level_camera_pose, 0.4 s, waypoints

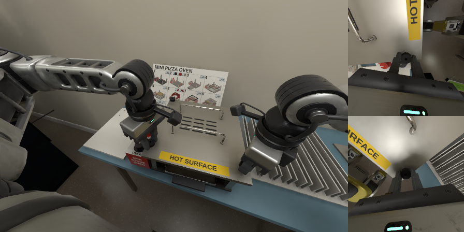R 196 307 145, 0 100 0, 70 0 71, 25. L -75 307 219, 0 100 1, -56 1 -83, 26. Base. Head 20 42. Camera 1345, 0 67 74, 100 0 0
R549577286500600500570500571025 L481577305500600501444501417026 B500500500 E500500

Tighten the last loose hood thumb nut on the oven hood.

R549577286500600500593500537000 L481577304500600501415501448000 E499500
